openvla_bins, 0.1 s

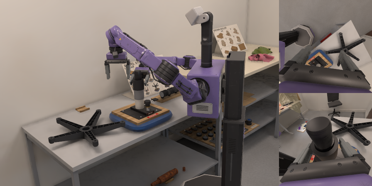R -8 -67 2065, -26 75 -61, -94 -6 33, 88. L -106 -84 1613, 6 94 34, -98 0 18, 94. Base. Camera 1600, -6 -94 -34

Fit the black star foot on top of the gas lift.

130 122 133 128 128 128 239 125 132 134 128 130 129 174 128 128 128
